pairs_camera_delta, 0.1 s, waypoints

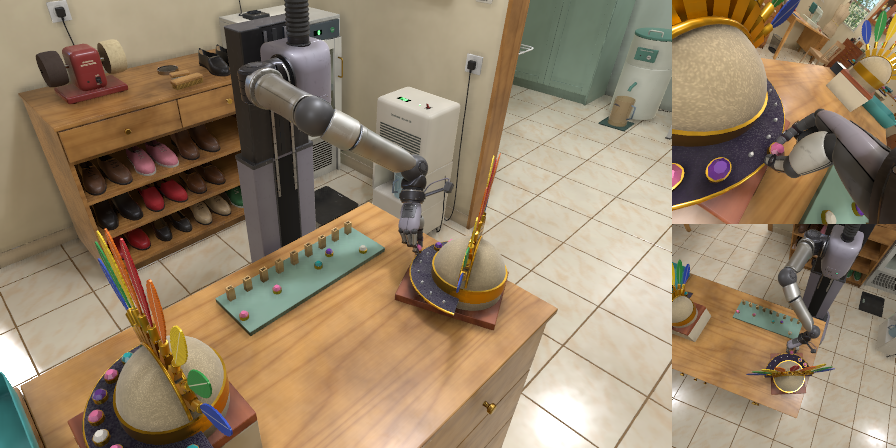R 208 60 1208, 24 85 48, -43 53 -73, 9, tips 13 23 105, 13 53 105, 5 38 53, -8 36 48. Base. Camera 839, -1 -81 -58

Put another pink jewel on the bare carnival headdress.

position x=+26 y=-2 z=+7 rotation rx=-0.4 ry=+0.3 rz=-0.9 grip=-9 thumb thumb_x=+1 thumb_y=+11 thumb_z=-3 index index_x=+1 index_y=-10 index_z=-3 middle middle_x=+0 middle_y=+0 middle_z=+0 ring ring_x=+0 ring_y=+0 ring_z=+0 | base forward=+0 left=+0 turn_left=+0.0
